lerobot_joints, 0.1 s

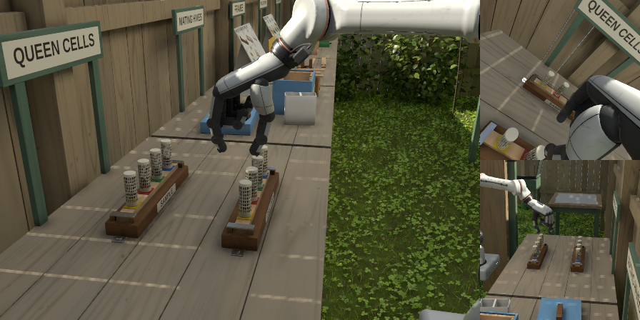R joints 24 -8 100 4 62 -50, 571 -140 166, 5 0 -100, 100 3 5, 27, tips 21 33 176, 21 101 179, 9 62 105, -14 57 93, -30 55 85. Torso joints 301. Camera 365 719 471, 21 -91 -36, -97 -23 0
{"j1.pos": 24.3, "j2.pos": -8.0, "j3.pos": 100.0, "j4.pos": 3.7, "j5.pos": 62.0, "j6.pos": -49.9, "grip.pos": 20, "thumb_x.pos": 20.9, "thumb_y.pos": 32.7, "thumb_z.pos": 176.5, "index_x.pos": 21.1, "index_y.pos": 100.7, "index_z.pos": 178.6, "middle_x.pos": 9.0, "middle_y.pos": 61.6, "middle_z.pos": 105.0, "ring_x.pos": -13.9, "ring_y.pos": 56.6, "ring_z.pos": 93.3, "little_x.pos": -30.0, "little_y.pos": 55.3, "little_z.pos": 84.7, "t1.pos": 300.9}

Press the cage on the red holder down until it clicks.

{"j1.pos": 25.9, "j2.pos": -11.0, "j3.pos": 99.0, "j4.pos": 2.0, "j5.pos": 67.3, "j6.pos": -51.7, "grip.pos": 20, "thumb_x.pos": 20.7, "thumb_y.pos": 32.7, "thumb_z.pos": 176.4, "index_x.pos": 20.9, "index_y.pos": 100.0, "index_z.pos": 178.5, "middle_x.pos": 8.8, "middle_y.pos": 62.0, "middle_z.pos": 105.3, "ring_x.pos": -13.9, "ring_y.pos": 56.6, "ring_z.pos": 93.3, "little_x.pos": -30.4, "little_y.pos": 55.4, "little_z.pos": 84.8, "t1.pos": 301.0}
